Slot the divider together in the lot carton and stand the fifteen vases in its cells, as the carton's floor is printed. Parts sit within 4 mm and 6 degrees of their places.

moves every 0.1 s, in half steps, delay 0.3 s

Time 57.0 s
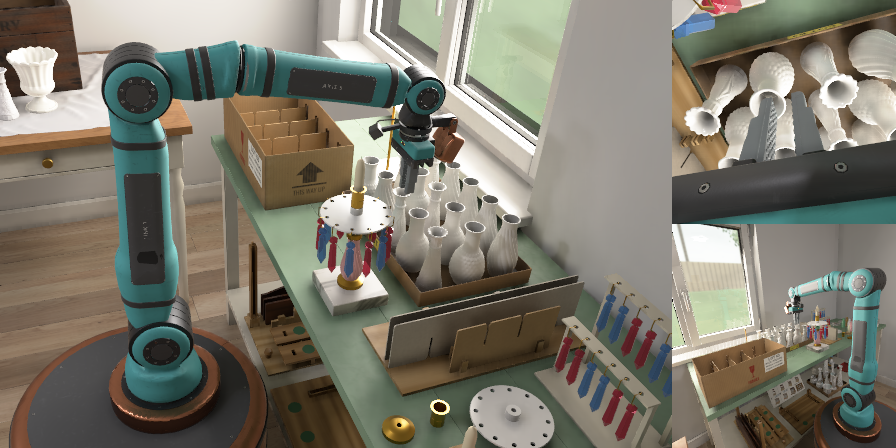C533 R553691572500600501463499593016

R590500344
R587500345
R587500345
R586500345
R586500345
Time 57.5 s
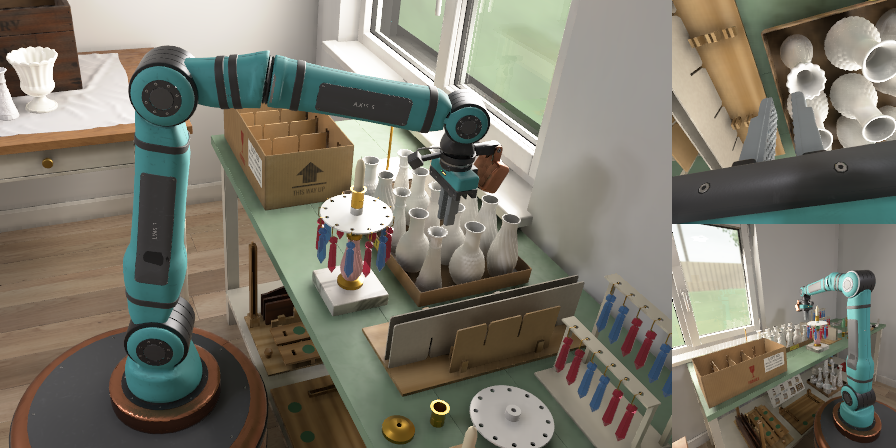C533 R570691542500600501463499593016

R582500348
R576502358
R567502374
R553506400498498499500
R536508430
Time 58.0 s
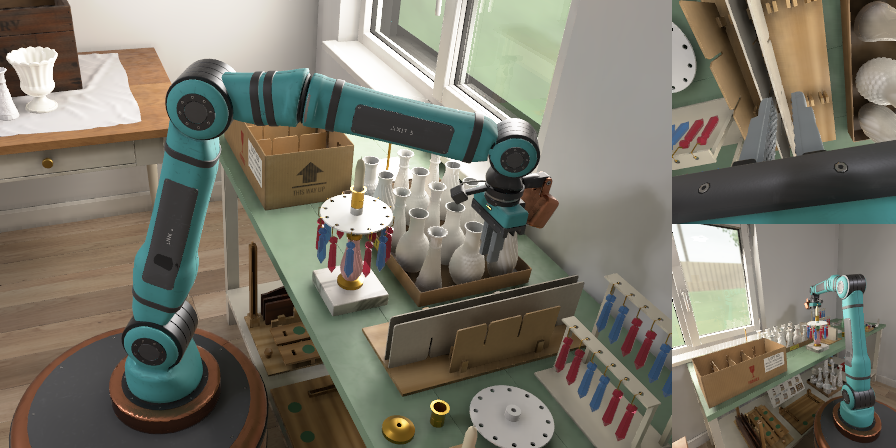C533 R587691512500600501463499593016

R522508457
hold
hold
hold
hold
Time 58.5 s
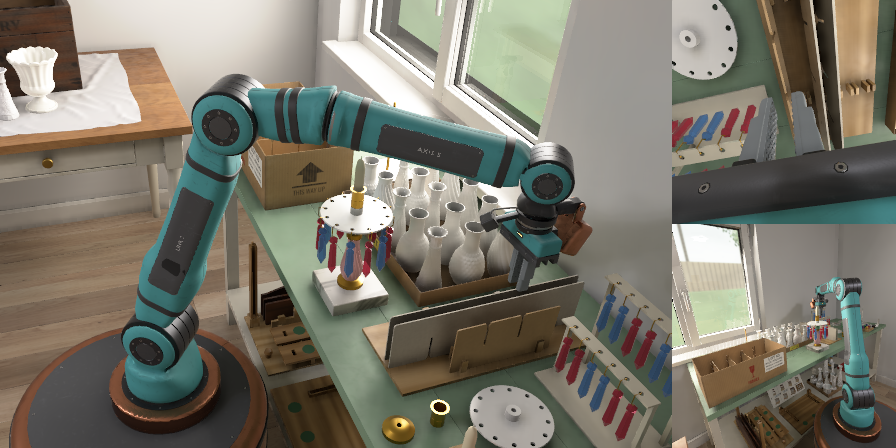C533 R595693498500600500462500593016

hold
hold
R497496503
R496496505
hold
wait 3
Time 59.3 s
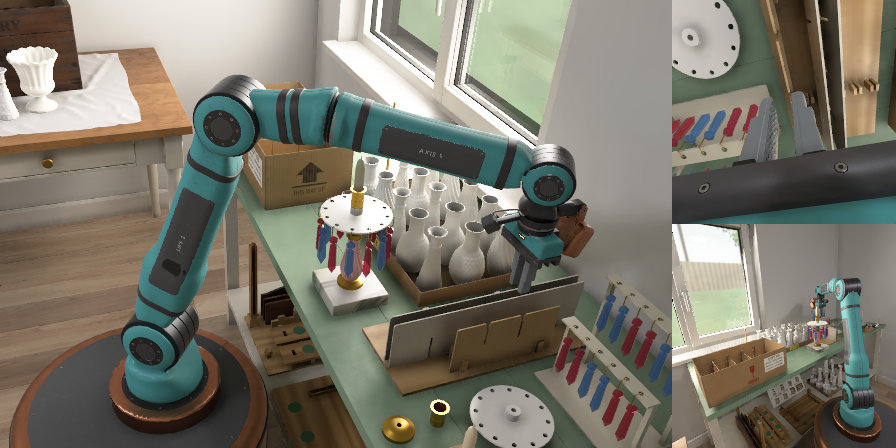C533 R595693498500600500462500593016

R497516501
R497538501
R497572501
R497594501500502500500
R497600501
R497590501
